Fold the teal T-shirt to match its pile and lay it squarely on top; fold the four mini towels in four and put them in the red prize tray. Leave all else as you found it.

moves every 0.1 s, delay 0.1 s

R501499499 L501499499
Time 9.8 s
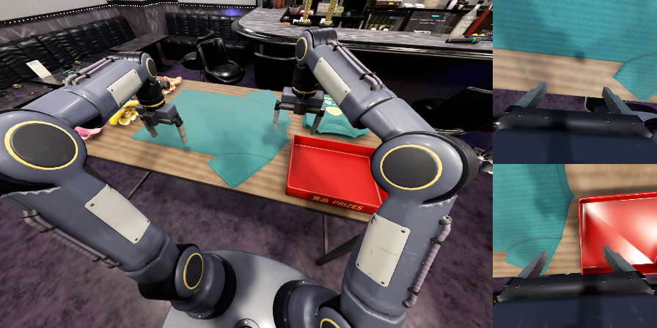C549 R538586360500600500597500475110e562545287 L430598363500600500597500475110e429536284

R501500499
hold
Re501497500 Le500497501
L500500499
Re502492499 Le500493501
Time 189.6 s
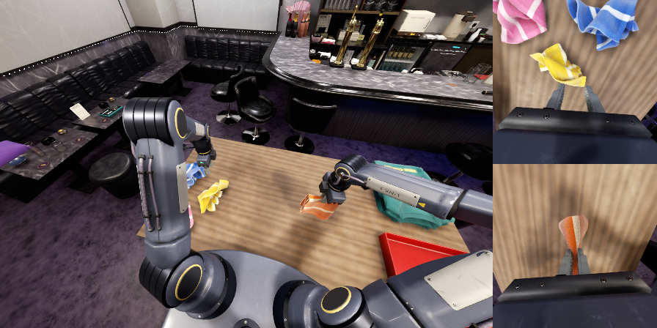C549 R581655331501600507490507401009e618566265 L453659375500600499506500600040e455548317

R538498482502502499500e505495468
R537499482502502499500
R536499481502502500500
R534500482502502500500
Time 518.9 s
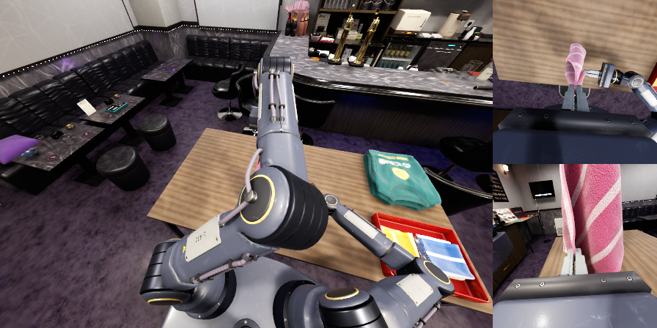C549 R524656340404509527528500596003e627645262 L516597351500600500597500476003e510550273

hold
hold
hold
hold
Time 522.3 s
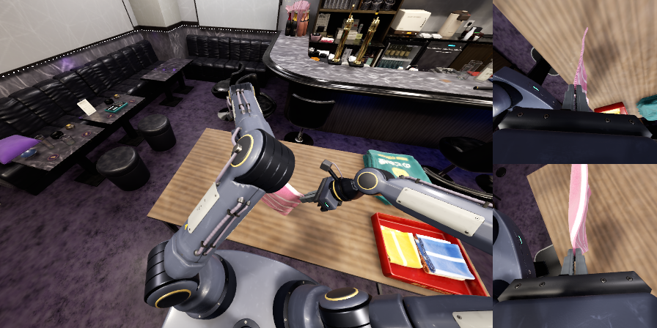C549 R549633321451584523557511582003e611552243 L505620358517595473578504562003e505554297

R505498495493504489500 L500525498496487500500
R504499496495504490500 L500521498496489500500
R502500497496503493500 L500515498497492500500
R500500498498501496500 L499508498
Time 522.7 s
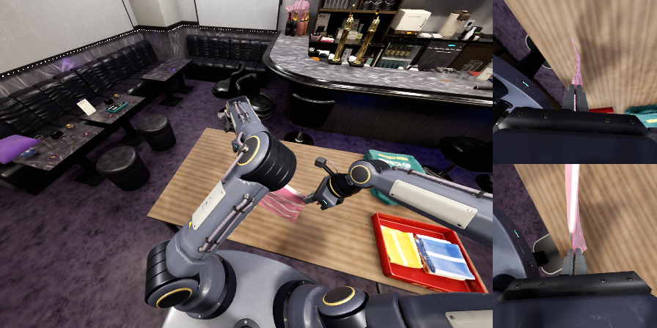C549 R552633319466593517563509577003e603546245 L505631358522593470566509575003e507559301

hold
hold
hold
hold
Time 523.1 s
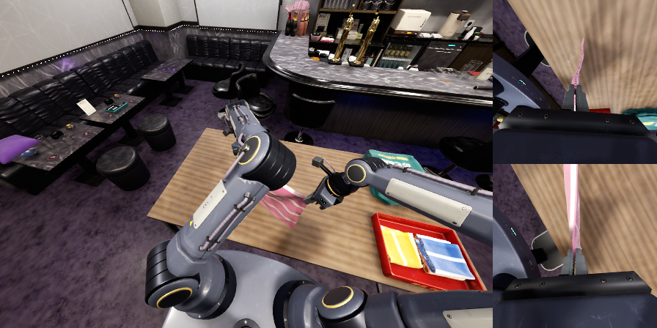C549 R552633319468593516563509577003e602546246 L505632358523592470564509576003e508559301

hold
hold
hold
hold
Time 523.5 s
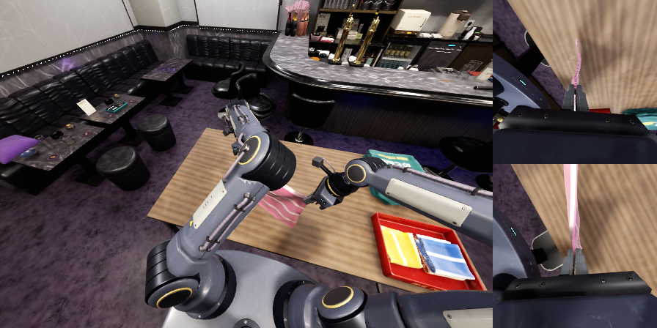C549 R552633319468593516563509577003e603546246 L505632358523593470564509576003e508559301

hold
hold
hold
hold
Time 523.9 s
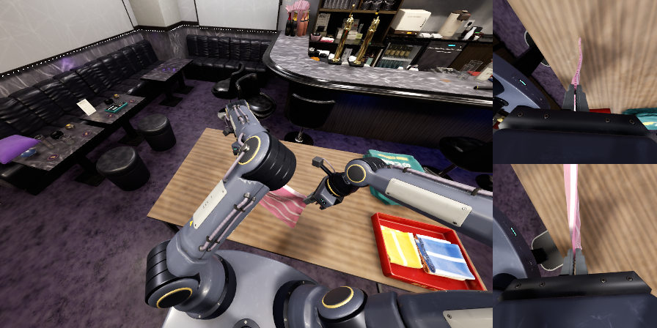C549 R552633319468593516563509577003e603546246 L505632358523593470564509576003e508559301

hold
hold
hold
hold
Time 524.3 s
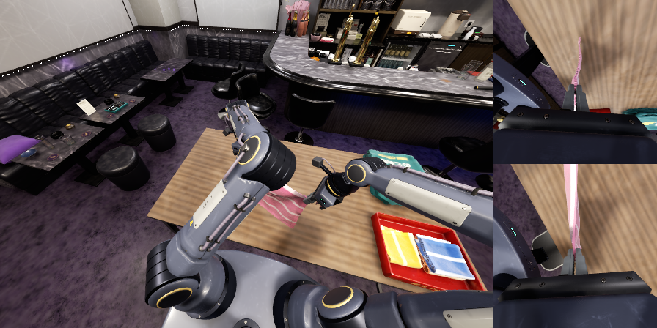C549 R552633319468593516563509577003e603546246 L505632358523593470564509576003e508559301

hold
hold
hold
hold
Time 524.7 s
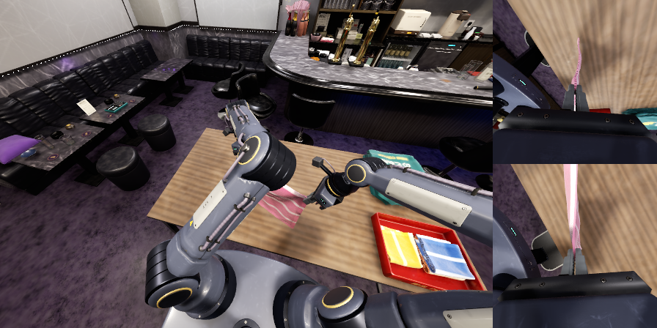C549 R552633319468593516563509577003e603546246 L505632358523593470564509576003e508559301

hold
hold
hold
hold
hold
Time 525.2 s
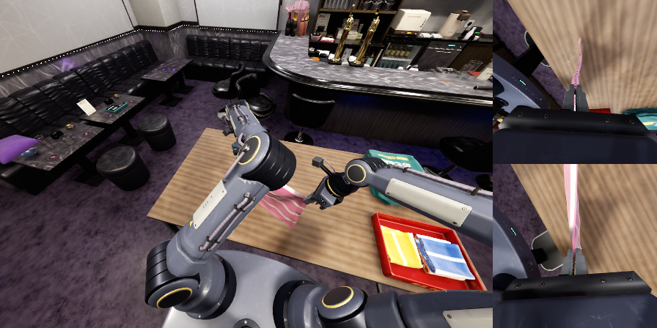C549 R552633319468593516563509577003e603546246 L505632358523593470564509576003e508559301

hold
hold
hold
hold
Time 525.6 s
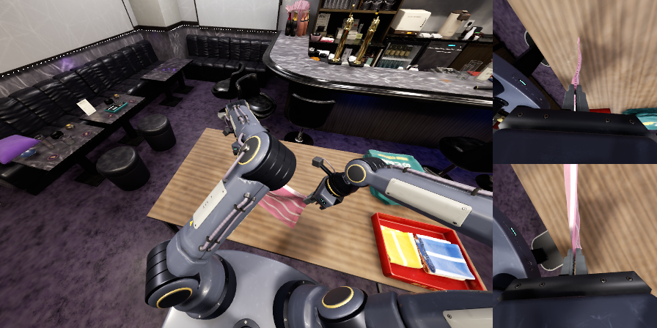C549 R552633319468593516563509577003e603546246 L505632358523593470564509576003e508559301

hold
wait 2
R501503501 L501504501
R503508503499501500500 L504508504
R506512507 L507513508
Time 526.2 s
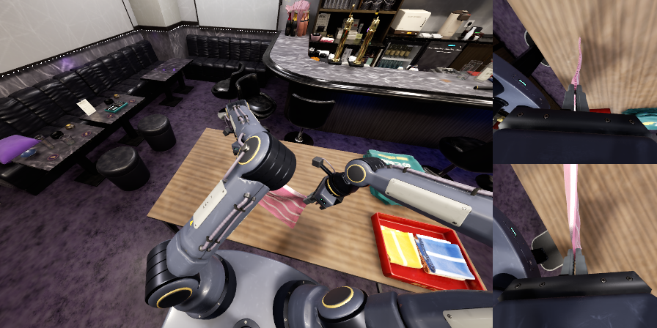C549 R552633319468593516563509577003e603546246 L505633358523593470564509576003e508559302

R509514511 L509515511499499500500
R511514513 L511514513
R512513514499500500500 L513513515e504517515
R513510516 L514510516e504517515
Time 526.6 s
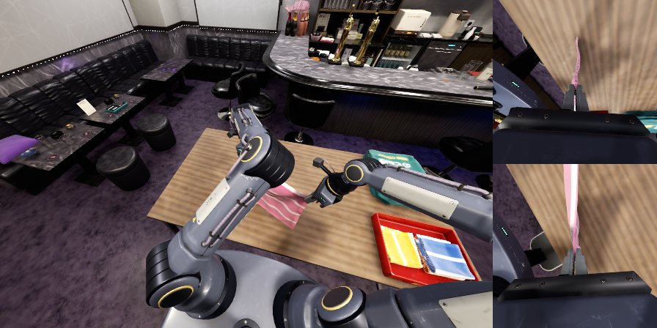C549 R556639323468594515564510577003e607550252 L509639362523592469563510577003e509564306

R514508517500501500500 L514508516
R514506517 L514506517
R514506517 L514506517
R514506518 L514507518
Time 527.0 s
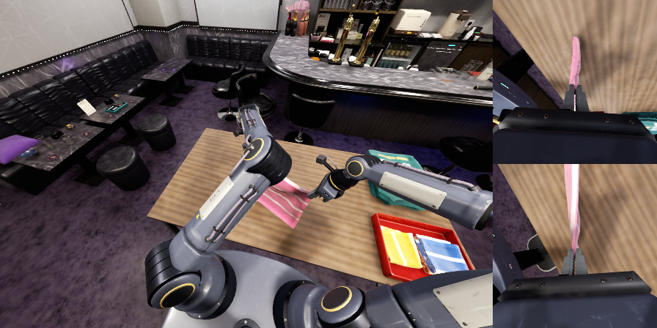C549 R562643330467594514564511576003e611556257 L515643369523592469564510576003e509570312

R514507517 L514507517
R514508517501500499500 L514508517501500499500
R514509517502500498500 L513508517502500498500
R514509517503500498500 L513509517502500498500
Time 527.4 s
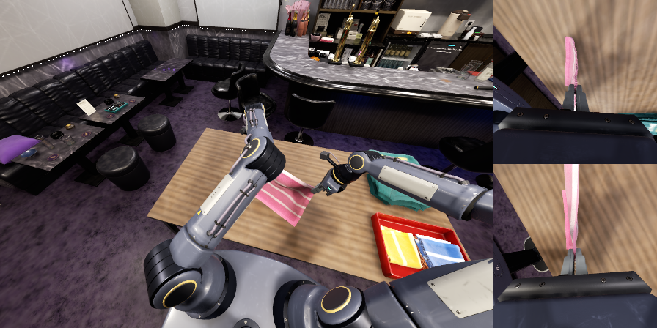C549 R568646338468594514564510576003e614561262 L521646377523592469564510576003e508576318

R514509517 L513510517502499498500
R514510517502501498500e507515511 L514511517502499498500e496521514
R513512517502501498500e506516512 L514512517503500498500
R512512516503500498500 L513512516503500498500
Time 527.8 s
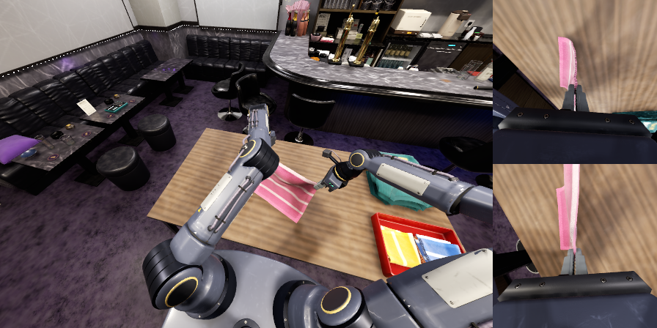C549 R574651345470594517564507577003e616566267 L528650384525592471564506577003e506583324

R512512515503500498500 L512513515503500497500
R513514515503500497500 L512514515503499497500
R512515514503501497500 L511515514503499497500
R511516514503500497500 L511516514503499497500
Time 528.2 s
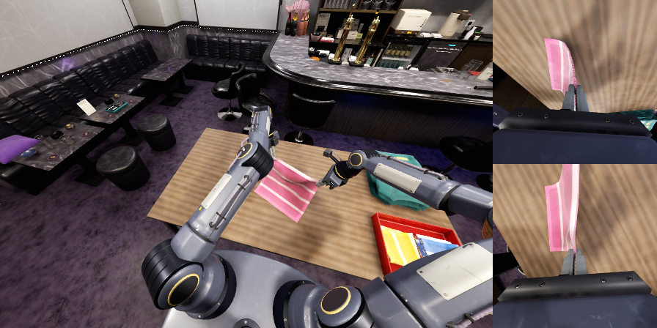C549 R580656352472594520564502577003e618570271 L533656391528593475564502577003e503591329

R510517514504500497500 L510517513503500497500
R510518513504500497500 L510518513504500497500
R509518511503501498500 L509518511504500497500
R507515508502501498500 L507515508
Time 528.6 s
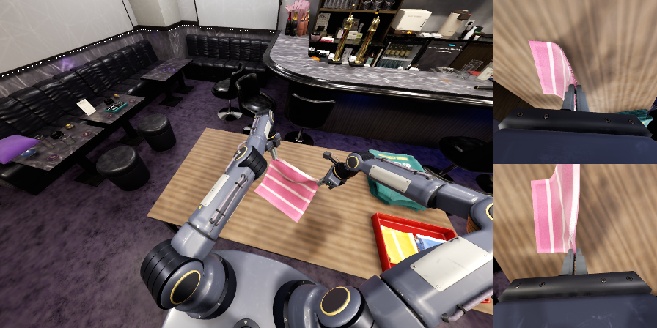C549 R585664358476594525564496577003e619577276 L538664397532593479564495577003e499601334

R505511506502500498500 L504511505502500498500
L501505502
R500501500 L500502500
hold
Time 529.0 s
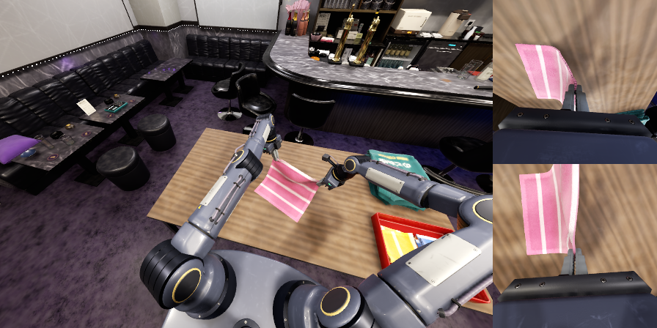C549 R587669360478594527564494577003e619578277 L540668399534592481564493577003e498605336

hold
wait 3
R499498500
hold
hold
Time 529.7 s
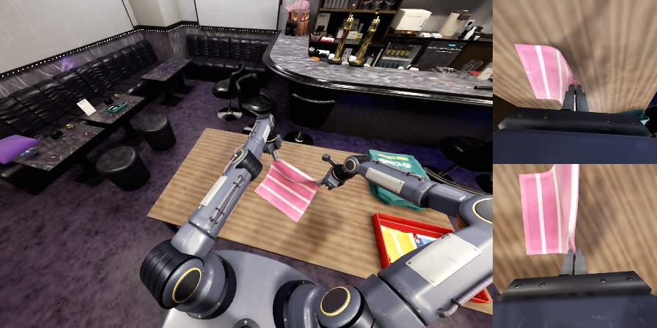C549 R587668361478594527564493577003e619578277 L540668400534592481564493577003e497605336

hold
Re498498502
Re491489506
Re484481509
Re481480510
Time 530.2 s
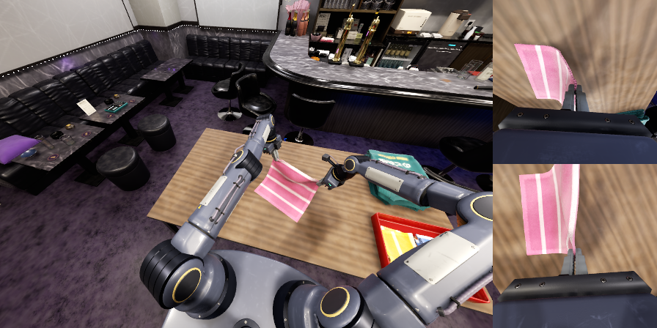C549 R587669361478594527564493577003e617577278 L540669400533592481564493577003e497605336

Re480482509
Re480484510
R499499499e480485510
Re481486510
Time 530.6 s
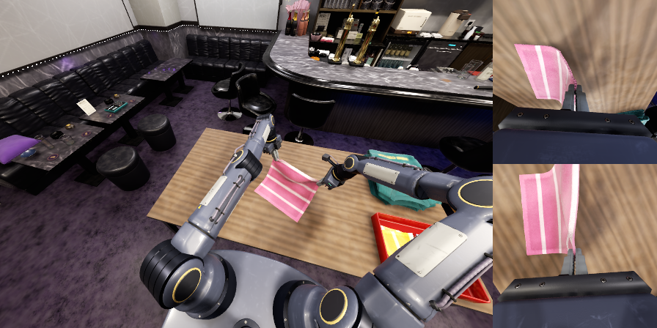C549 R587668361478594527564493577003e610568281 L540668400533592481564493577003e497605336

R497500497501500499500 L497500497501500499500
R495500495502500497500e489491502 L495501495503500499500
R492502491504500496500e489490500 L492502490505500498500
R489504488505501494500e486487500 L489503487506500497500
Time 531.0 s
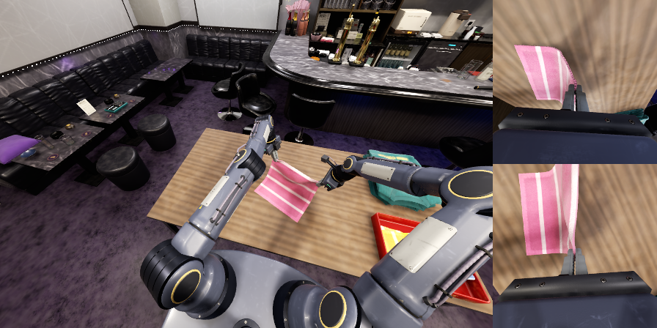C549 R586669359480594528564491577003e604563283 L539669399535592483564490576003e500602334

R488506486505501493500e484487502 L487504486507500496500e520477479
R487506487505501493500e480487505 L487506487507500496500
R487507487506500493500e476487507 L487507487507500496500
R487507487506500493500e471487510 L488507487507500496500
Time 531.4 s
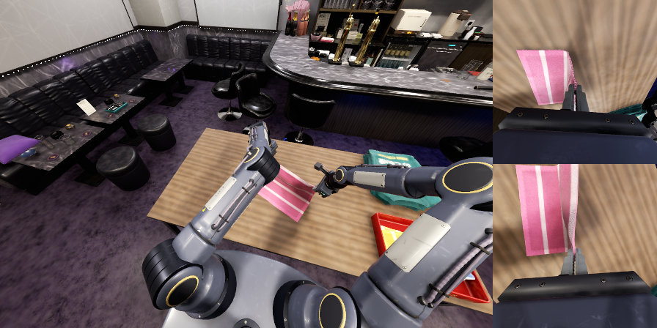C549 R581672354490593536563478575003e595556284 L534672393540591493563478575003e509590324

R488508487506500494500e467489513 L488509487507500496500
R488508487505500495500 L488509487506500496500
R489510487505501495500 L488510487505500496500
R489510488506500495500 L489509488506500495500
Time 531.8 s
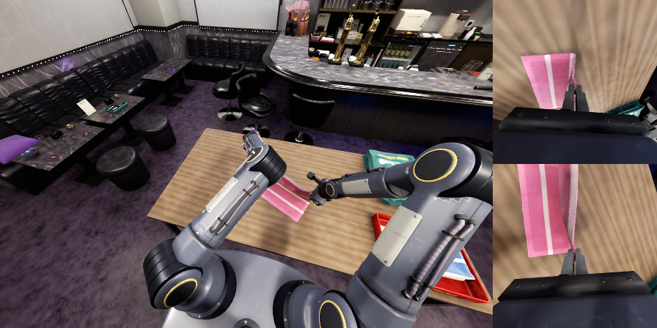C549 R577675350496590543561469573003e585553288 L530675389545589500561469573003e511585320

R489511488506500495500 L489510488506500495500
R489511489506500495500 L489511489505500495500
R490511489505500495500 L490512489505500495500
R490511489505501495500 L490512489505500495500
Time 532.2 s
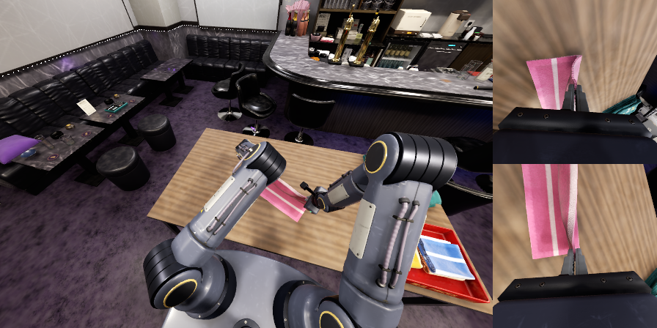C549 R572680345501587550559459570003e567553296 L526680384551586507559459570003e510582319

R490512489505501495500 L490512489505500496500
R490513489505500495500 L490512489505500496500
R491513489505500496500 L490512490505500496500e497504505
R491514489505500496500 L491513490505500496500
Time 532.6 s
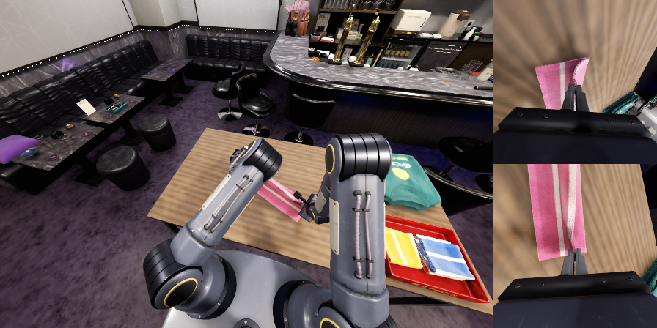C549 R569685341507583555556451566003e552559303 L522685380556582513556451567003e508581321

R491514490505500496500e478524516 L491514490505500496500
R491514491505500496500e481525515 L491514490505500496500
R492514490505500496500 L492514490505500496500
R492516490505500496500 L492515490504500496500
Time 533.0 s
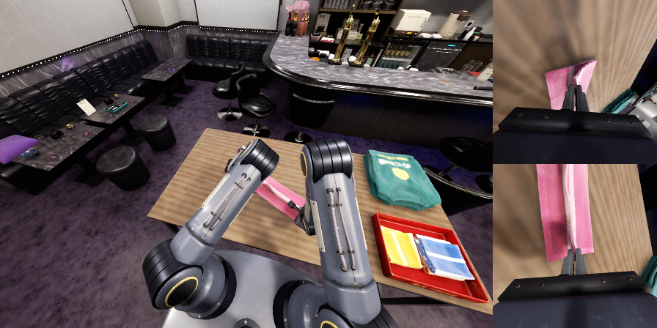C549 R565691337512579561554443563003e542568309 L519691376560578518554444563003e507583323

R493516491504500496500e485528512 L492516491504500496500
R493516492504500497500e495525512 L493516492504500496500
R494513493504500497500e498521510 L495513493504500497500
R495511494e495519507 L496510495503500498500
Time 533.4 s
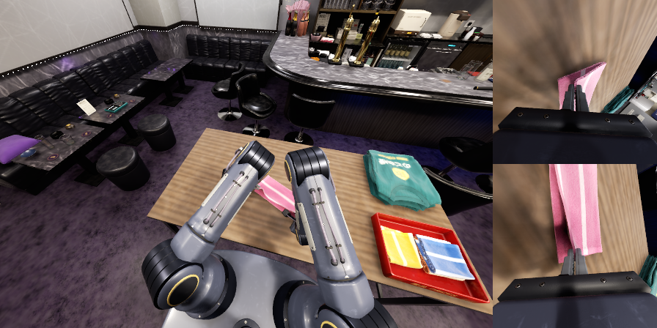C549 R563698334516574565551437559003e536579314 L516698373564573522550438560003e505588327

R497506496 L497505497
hold
hold
hold
R500499499501500499500
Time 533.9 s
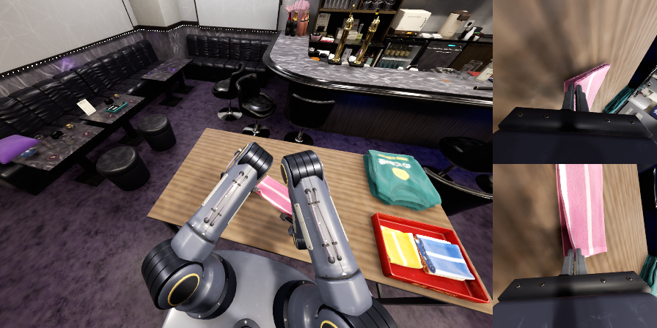C549 R562700333516573566550436558003e535585316 L515700372565572524550436559003e504591329

hold
L501499499
L502499499
hold
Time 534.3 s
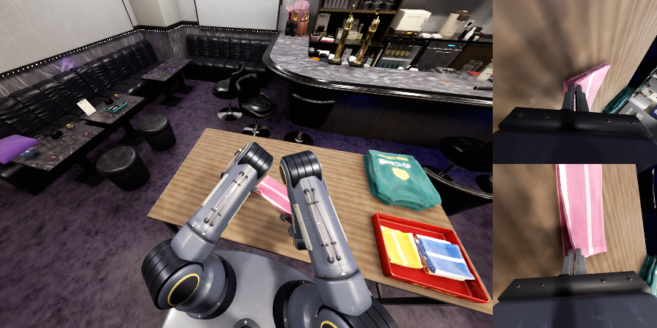C549 R562700333517573567549435558003e534585316 L515700372565572524550436559003e504590328

hold
hold
R498499497 L499499498
R496499495500500500511 L498499497500500500511e493498504
R496498496 L498498498e494497503
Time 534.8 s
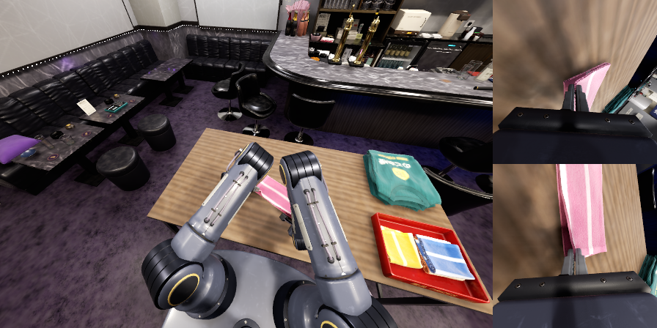C549 R561700332517573567549435558003e534585316 L515700372565572524550436559003e504590328

R498497498500500500519 L499496499500500500519
R500496499 L500496499
R500496498 L500496499
R499497498 L498497498
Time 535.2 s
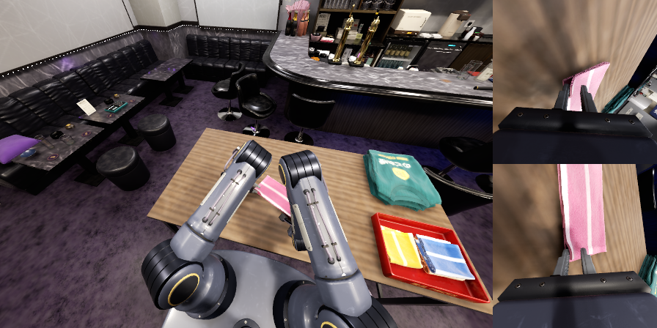C549 R561699332517573566549435558022e533584315 L515699372565572523550436559022e503589329

R498498497 L497498497
R496498496 L496498495
R495497494 L496497495e493495503
R496494494 L496494495e488490504
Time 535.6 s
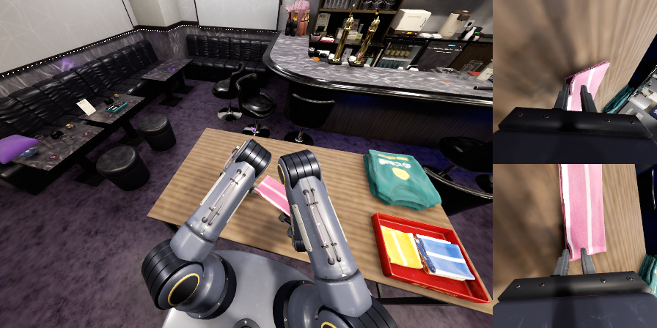C549 R560698331517573567549435558022e533583315 L514698370565572523550436559022e503588329

R497491495 L497491495e488487503
R498487497 L498487496
R499486498 L500485498
R500490499 L500490499
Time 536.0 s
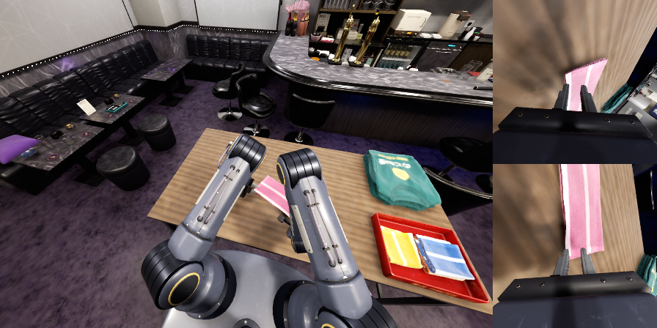C549 R558695329517573567549435558022e531580313 L513695369565572524550436559022e499583329

L500495499
hold
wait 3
R501500499
hold
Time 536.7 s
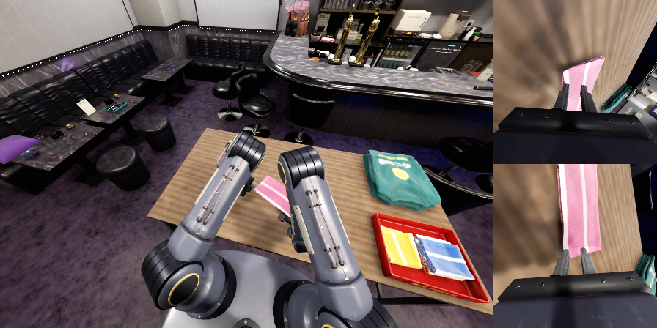C549 R558693329517573567549435558022e531577312 L513693369565572523550436559022e499581328

hold
hold
R503495503497499501503 L500495500501501502503
R506491507494497502508 L501491500501502505508
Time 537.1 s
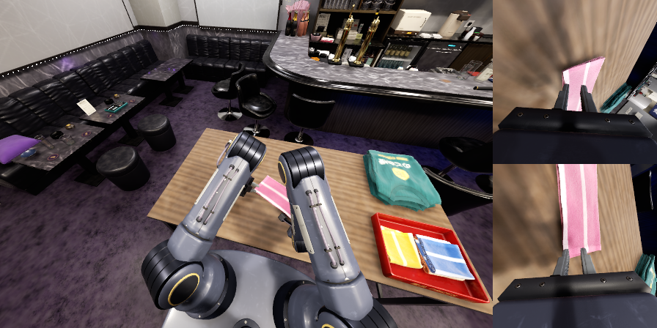C549 R559693329517573566549436559022e532578312 L513693369565572523550436559022e499581328

R510486512490496503500 L502486499500504508500
R512484515487494503511 L503484498499505510513
R512483517485493503500 L503483498500506511500
R510485517485493503500 L503485497501506511503
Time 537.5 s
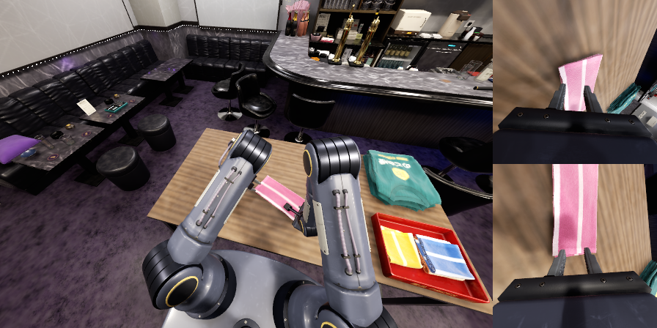C549 R563688335509583555547447571035e543564306 L514687369557579520560443556035e501575323

R508487518487491502500 L503488496502508510500
R505489520489487501504 L503490494503510509500e512494483
R504491522491485501500 L503491493504512508500e512495484
R503491523492485501503 L503491490505513507504e511495484
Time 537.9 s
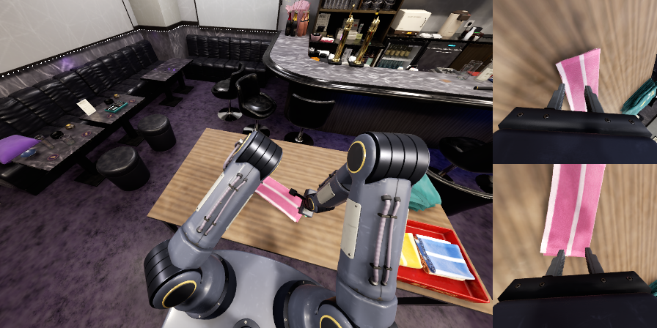C549 R565683343500591541536462585039e560554298 L515683367548586516574450546038e506570316

R504491523493486501500 L502491489505513507500
R503492523493486501500 L501492487505513507503
R503492522492485501500 L501493487505512507500
R502493521492485501505 L501494487505512507500
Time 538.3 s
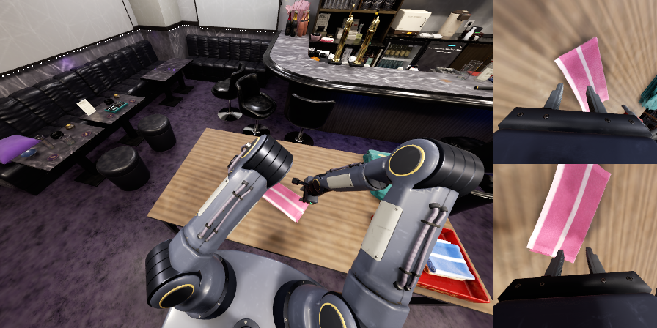C549 R567680353492595530519472594042e580556295 L516679363542590514585456527045e509567309

R501494520492485501500 L502494487505512507500
R500495518492485501500 L502495487504513508504
R500496515492486501500 L503496490504513508500
R500497513493486501504 L504497492505513507500e512502484
